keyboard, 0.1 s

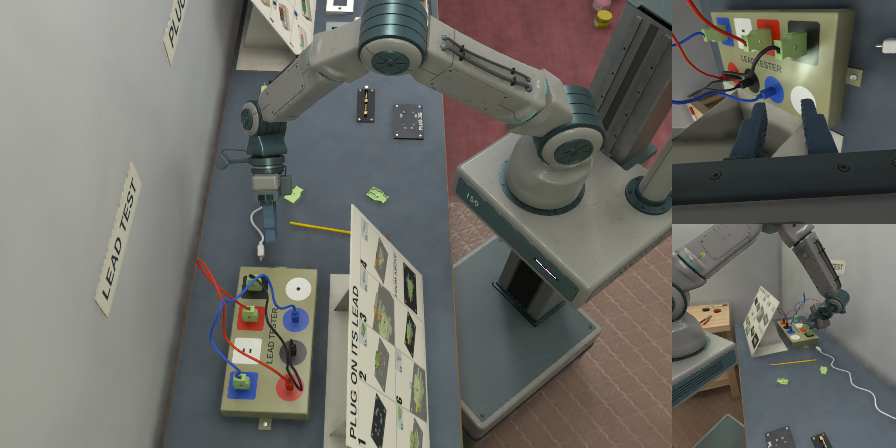R -132 1097 684, 3 70 -72, 0 72 70, 31. Base. Camera 1238, 0 84 54, 100 1 0

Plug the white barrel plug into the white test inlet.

> a3 f2 w4 e3 l3
